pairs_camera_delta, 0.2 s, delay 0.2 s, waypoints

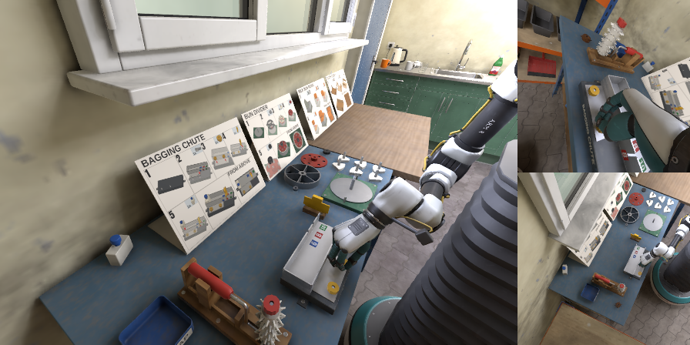R 229 241 618, -4 84 54, -95 14 -27, 0, tips 25 49 119, 23 59 124, 6 64 125, -10 42 57, -22 41 52. Base. Camera 586, 4 -83 -55

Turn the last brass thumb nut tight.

position x=+3 y=-13 z=-9 rotation rx=+0.6 ry=-0.6 rz=-0.1 grip=+39 thumb thumb_x=-12 thumb_y=-31 thumb_z=+6 index index_x=+1 index_y=+13 index_z=+2 middle middle_x=+0 middle_y=+8 middle_z=+0 ring ring_x=+0 ring_y=-1 ring_z=+6 little little_x=+1 little_y=-2 little_z=+7 | base forward=+0 left=+1 turn_left=+0.0
